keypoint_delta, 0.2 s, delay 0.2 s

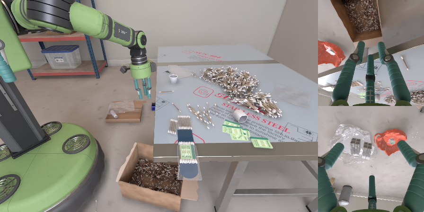R -251 95 163, 0 100 0, 65 0 76, 102. L -72 361 610, 8 100 -6, 2 6 100, 30. Camera 881, -2 57 82, 100 3 0

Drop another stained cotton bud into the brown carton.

R500500500 L592473538480498512489503512
